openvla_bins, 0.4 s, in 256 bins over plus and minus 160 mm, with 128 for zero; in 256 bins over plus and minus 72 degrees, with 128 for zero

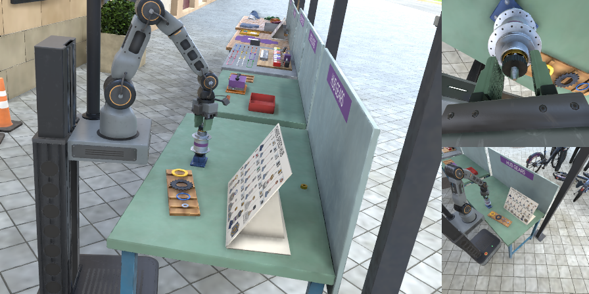R -72 -85 1808, -11 92 37, 71 34 -62, 39. Base. Camera 1617, 11 -92 -37

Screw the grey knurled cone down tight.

128 128 128 137 50 96 106 128 128 128
